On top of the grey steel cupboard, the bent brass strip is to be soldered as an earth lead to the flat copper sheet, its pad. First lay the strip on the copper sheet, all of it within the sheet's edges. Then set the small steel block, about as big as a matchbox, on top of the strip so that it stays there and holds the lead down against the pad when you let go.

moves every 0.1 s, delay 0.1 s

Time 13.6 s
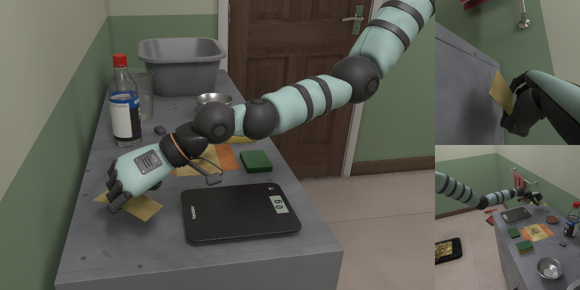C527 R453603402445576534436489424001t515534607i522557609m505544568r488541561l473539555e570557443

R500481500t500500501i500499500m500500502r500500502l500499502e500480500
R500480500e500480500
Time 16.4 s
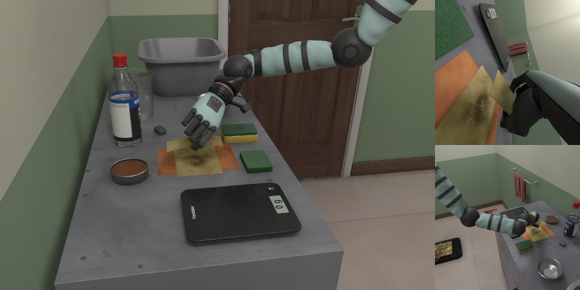C527 R484609465436576490502488401001t515534608i522557609m505544572r489540565l473538558e581552492

R502508508500496500500
R501502503
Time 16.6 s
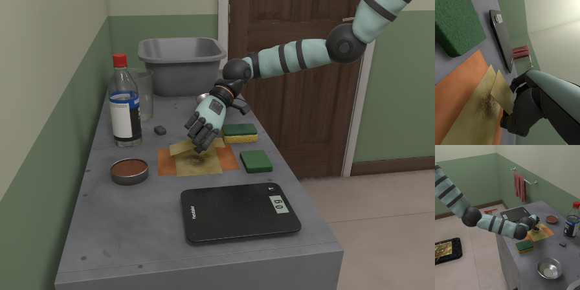C527 R484611467437576487505488401001t515534608i522557609m505544572r489540565l473538558e579551494

hold
hold
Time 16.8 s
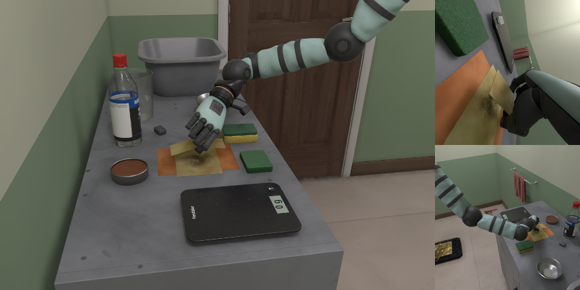C527 R484611467437576487506488401001t515534608i522557609m505544572r489540565l473538558e579551494

R499508500
R499516500
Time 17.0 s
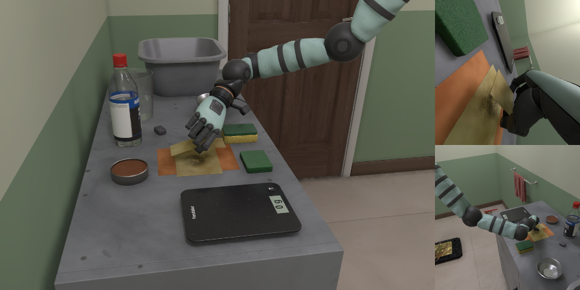C527 R484613467437576487505488401001t515534608i522557609m505544572r489540565l473538558e579550494

R500516499
R500512500
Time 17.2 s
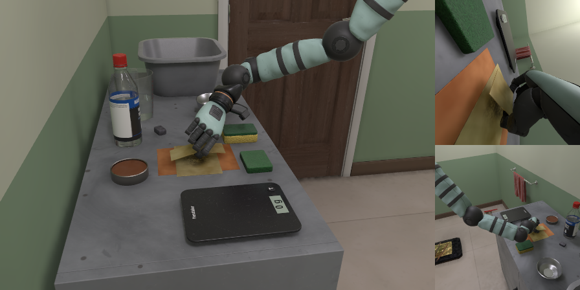C527 R484617467437576487505488401001t515534608i522557609m505544572r489540565l473538558e578549495

R500507500
hold
